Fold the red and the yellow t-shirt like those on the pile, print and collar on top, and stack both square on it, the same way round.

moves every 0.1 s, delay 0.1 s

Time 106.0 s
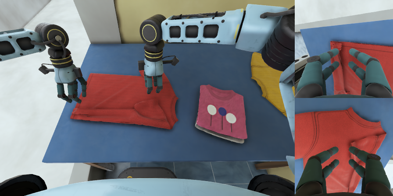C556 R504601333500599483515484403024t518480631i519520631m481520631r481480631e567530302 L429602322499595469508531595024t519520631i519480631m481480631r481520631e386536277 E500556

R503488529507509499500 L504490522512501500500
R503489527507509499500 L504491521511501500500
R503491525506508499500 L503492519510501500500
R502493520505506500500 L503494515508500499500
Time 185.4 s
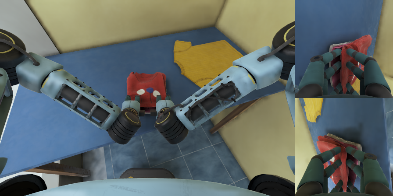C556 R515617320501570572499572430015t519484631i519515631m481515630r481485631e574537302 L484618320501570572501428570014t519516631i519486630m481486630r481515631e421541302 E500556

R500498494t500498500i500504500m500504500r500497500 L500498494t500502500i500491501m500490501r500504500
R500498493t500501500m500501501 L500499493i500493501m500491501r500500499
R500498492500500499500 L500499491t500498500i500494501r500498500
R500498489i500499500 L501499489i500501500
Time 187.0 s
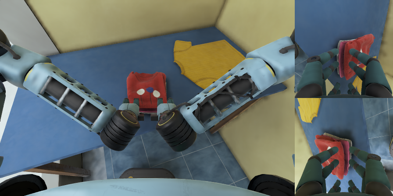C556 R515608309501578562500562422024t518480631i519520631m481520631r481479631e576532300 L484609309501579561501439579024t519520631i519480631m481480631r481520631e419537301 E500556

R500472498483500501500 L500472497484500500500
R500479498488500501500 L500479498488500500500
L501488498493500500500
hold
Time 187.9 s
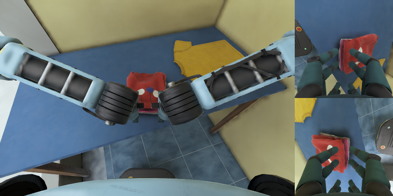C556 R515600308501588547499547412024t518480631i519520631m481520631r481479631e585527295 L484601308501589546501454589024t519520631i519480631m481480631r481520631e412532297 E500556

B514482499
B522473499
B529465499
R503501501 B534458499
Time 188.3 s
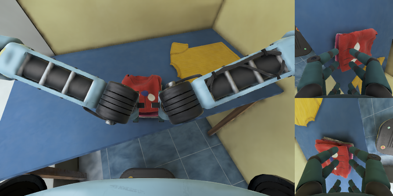C556 R515600309501588547499547412024t519480631i519520631m481520631r481479631e584527295 L485601309501588547501453588024t519520631i519480631m481480631r481520631e411532297 E500556

B538453499
B541450498
B542448498
B541449498
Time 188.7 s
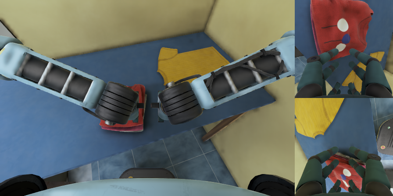C556 R515600308501588547499547412024t518480631i519520631m481520631r481479631e582527293 L484601308501589546501453589024t519520631i519480631m481480631r481520631e409532295 E500556

B539451499
B536455499
B532461499
B526468499
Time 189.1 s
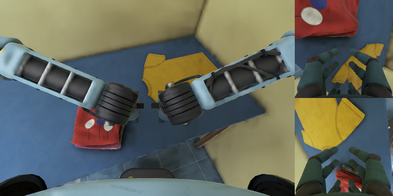C556 R514600308501588547499547412024t518480631i519520631m481520631r481479631e582527293 L484601308500589546501454589024t519520631i519480631m481480631r481520631e409532295 E500556

B519476499
B512485499
hold
hold
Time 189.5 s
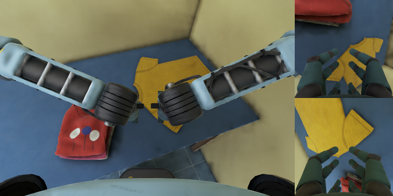C556 R514600307500588547499547412024t518480631i519520631m481520631r481479631e583527294 L483601307500589546501454589024t519520631i519480631m481480631r481520631e410532296 E500556

Rt500499500i500502500m500501500r500499500 Lt500501500i500499500m500499500r500501500 B500500500
R501500500499502501500t500498500m500502500 L499500501499500500500t500513500i500487500m500487500r500513500
R506500502498504503500 L501500504498499500500t500525500i500475500m500475500r500525500
R508500502497505504500 L501500505497499500500t500534500i500466500m500466500r500534500
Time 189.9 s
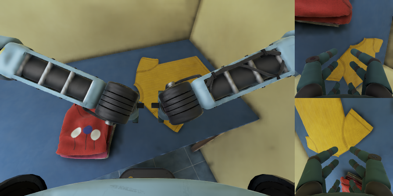C556 R515600308501589546498546411027t519478631i519521631m481521631r481479631e585527296 L484601308501589546501454589037t519527632i519474631m481474631r481526632e412532298 E500556

R507499501497506504500 L499499503497498500500t500534499i500464499m500464499r500535499
R507499500497507504500 L498499503497498500500i500475499m500475499r500525499
R507499501497507504500 L498499504497498500500t500511499
R508499501496508504500 L499500505496498500500
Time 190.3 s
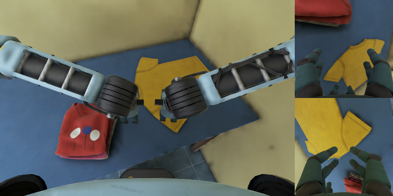C556 R517600309500590543490543410028t519478631i519522631m481522631r481478631e589528294 L484601310500590543499457590112t519565631i519437631m481437631r481563632e411533297 E500556

R508499502496508505500 L500500506496498500500
R509499502496509505500 L499500506496498500500
R509499502496509505500 L499500506497498500500
R510499502496510505500 L499499507497498500500
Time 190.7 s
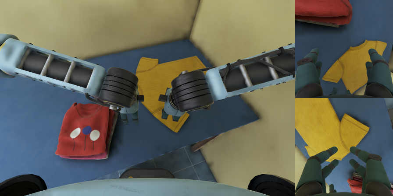C556 R520600309498592539479538410028t519478631i519522631m481522631r481478631e594530291 L483601312499592538497462592112t519566631i519434631m481434631r481566631e410533297 E500556

R510500502495511505500 L499500507496498500500
R510500502495511505500 L500500508496498500500
R510499502495512505500 L500500508496498500500
R511499503495512505500 L500500508496498500500
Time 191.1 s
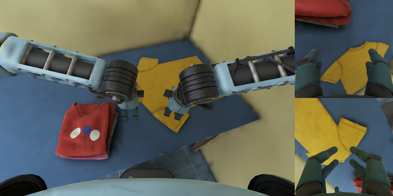C556 R523600310497594534466531411028t519478631i519522631m481522631r481478631e598531289 L483601314498594534495466594112t519566631i519434631m481434631r481566631e409534297 E500556

R511499503495513505500 L500500508496498501500
R512499503495513505500 L500500508495497501500
R512499503495514505500 L500500509495497500500
R512500503495514505500 L501500509496498500500
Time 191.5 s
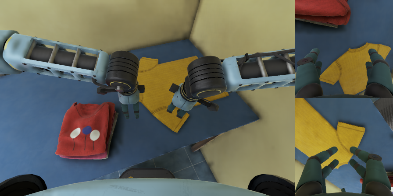C556 R527600311496596529451524416028t519478631i519522631m481522631r481478631e603533286 L483601317496596529493471595112t519566631i519434631m481434631r481566631e410535297 E500556

R512500503495515504500 L501500509496498500500
R512499503495516504500 L501500509496498500500
R513499503495516504500 L501501510496497500500
R513499503495517504500 L501501510496497500500
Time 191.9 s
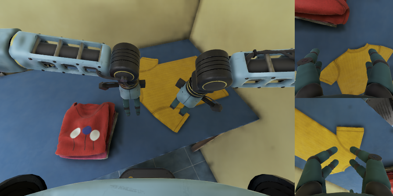C556 R531600313496597524436516425028t519478631i519522631m481522631r481478631e606535282 L483601321495597524490476597112t519566631i519434631m481434631r481566631e411535298 E500556

R513500504495517504500e509502491 L501501511496497499500
R513500504495517504500e506500492 L501501511496498499500
R513499504495518503500 L501501511496498499500
R513499503495518503500 L501501511497498499500
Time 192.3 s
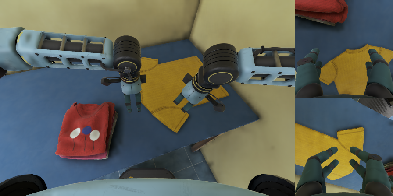C556 R535600314495598519422508438028t519478631i519522631m481522631r481478631e609536279 L484602324495598519487481597112t519566631i519434631m481434631r481566631e412537299 E500556

R514499504495519503500 L502501510497498499500
R514500504495519502500 L502501511497498499500
R514499504496520502500 L502501511497498499500
R514499504496520501500 L502502512497497499500
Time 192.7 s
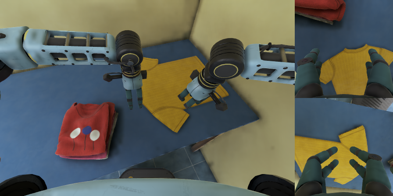C556 R540600315496599514410502456028t519478631i519522631m481522631r481478631e612537277 L485602328496599515485485598112t519566631i519434631m481434631r481566631e414538299 E500556

R514500504496521501500 L503503513497497499500
R514500505496522501500 L504504514497497499500
R514500505496522501500 L505505515497498498500
R514500505496523501500 L506506515497497498500
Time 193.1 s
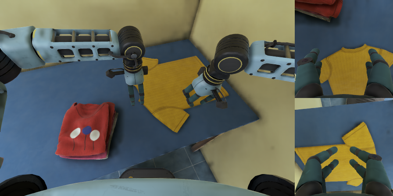C556 R545600317497599510402499479028t519478631i519522631m481522631r481478631e613538275 L486604333496599510481489598112t519566631i519434631m481434631r481566631e416539301 E500556

R514501505496523501500 L507506516497497498500
R514501505496524501500 L508507516497497499500
R514501506496524500500e502500498 L509508516497497499500
R514501506496524500500e500498499 L509509516498497499500
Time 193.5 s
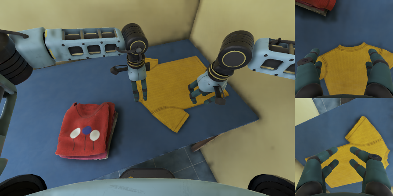C556 R550601319498600506400497506028t519478631i519522631m481522631r481478631e614539273 L489606338498600506478494597112t519566631i519434631m481434631r481566631e420541302 E500556

R514501506497523500500 L508509516498497499500
R513501506497523500500 L508509515498498499500
R513501506498523500500 L508509513498498499500
R512501505498522499500 L507509512499498499500
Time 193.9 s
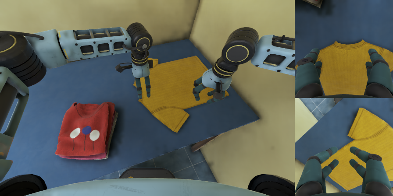C556 R555601321499600502405498532028t519478631i519522631m481522631r481478631e615538272 L492609344499600503475497597112t519566631i519434631m481434631r481566631e426544304 E500556

R512502505498521499500 L507510511499498499500
R511502505498520499500 L506510510499498499500
R511502506499519500500 L505509509499498499500
R511501505499518500500 L504508507
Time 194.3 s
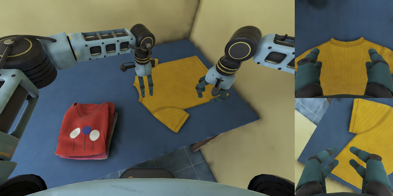C556 R559602323500600500416500554028t519478631i519522631m481522631r481478631e615539272 L494612348499600500473499596112t519566631i519434631m481434631r481566631e431547305 E500556

R511501505500516500500 L503508505
R510501504500515499500 L503508504
R509502504500514499500 L502508503501499500500
R509502504500514499500 L501508502
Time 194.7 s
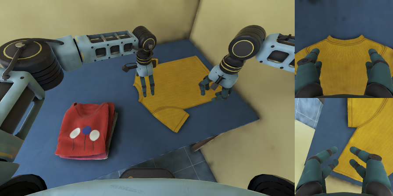C556 R563602325500600500428500569028t519478631i519522631m481522631r481478631e616540271 L496615350500600500472500596112t519566631i519434631m481434631r481566631e434549305 E500556

R508502504500514500500e501497498 L501508502
R508502503500513500500e501497498 L501508502
R507502503500512500500 L501507501
R507502503501511500500 L500507501500499499500
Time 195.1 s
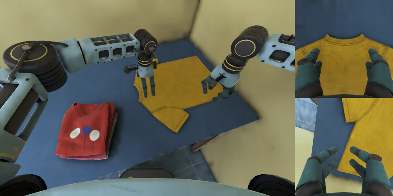C556 R566603327500600499440500580028t519478631i519522631m481522631r481478631e616540270 L496618351500600500471500596112t519566631i519434631m481434631r481566631e436550305 E500556

R507503503501511500500 L500507501
R507503503500510500500 L500507501
R506503503500509500500 L500507501
R506502503500509500500 L500507501
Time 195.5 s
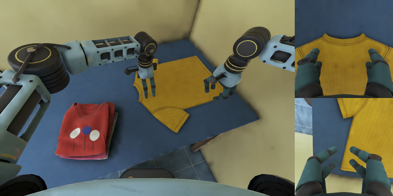C556 R568605328499600500450500587028t519478631i519522631m481522631r481478631e617540269 L497621352500600500470500595112t519566631i519434631m481434631r481566631e436552305 E500556

R505502503500509499500 L500507500
R505502502500508499500 L500506500
R505503502500507500500 L500506500
R505503502500507500500 L500505500
